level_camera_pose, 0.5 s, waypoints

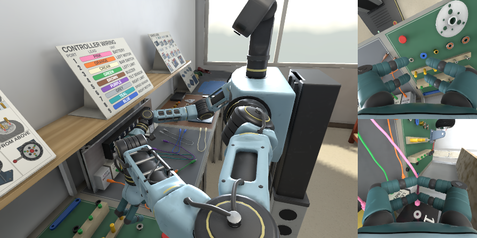R -249 519 714, -33 42 -85, -12 -91 -41, 0, tips 19 -6 108, 19 6 108, -19 8 109, -19 -7 109. L -121 489 389, 0 100 0, -64 0 -77, 26, tips 19 21 109, 19 -21 109, -19 -21 109, -19 21 109. Base. Camera 660, -2 44 90, 100 4 0
R438630429467542415488409459000t500500500i500500500m500500500r500500500 L470622347500600500436500423026t500500500i500500500m500500500r500500500 B500500500

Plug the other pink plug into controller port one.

R437629430465542416488409459000t500509493i500487488m500486488r500515487 L470622347500600500436500423027i500500499
